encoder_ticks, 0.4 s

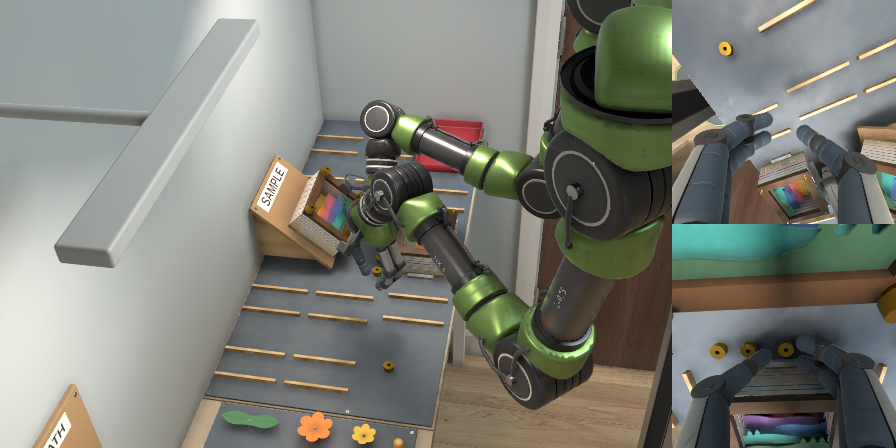R joints 22 5 94 39 -113 76, 459 -303 32, 0 0 -100, 6 -100 0, 26, tips 0 -22 145, 12 21 146, -12 21 146. L joints -45 7 105 -10 -73 -164, 434 -111 109, 0 0 -100, 87 -49 0, 26, tips 0 23 145, 12 -21 146, -12 -21 147. Torso joints 673. Base. Camera 158 946 1128, 24 -74 -63, -97 -24 -8
2295,2100,3122,2495,763,2914,26,0,-22,145,12,21,146,-12,21,146,1531,2124,3239,1929,1222,178,26,0,23,145,12,-21,146,-12,-21,147,673,0,0,2048

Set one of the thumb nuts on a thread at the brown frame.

2295,2098,3099,2488,783,2897,27,0,-23,145,12,22,146,-12,21,147,1531,2124,3239,1929,1222,178,27,0,23,145,12,-20,146,-12,-21,147,673,0,0,2048
